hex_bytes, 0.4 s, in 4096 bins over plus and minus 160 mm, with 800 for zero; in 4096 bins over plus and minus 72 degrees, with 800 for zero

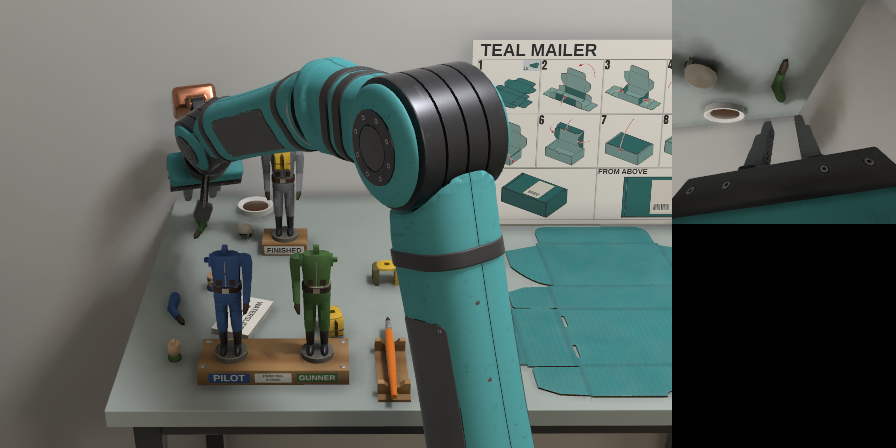R -224 659 1374, -21 72 66, -96 0 -29, 30. Base. Camera 718, 0 46 89, 100 0 0

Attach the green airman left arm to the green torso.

88A81A9458007F37ECBAA800800800
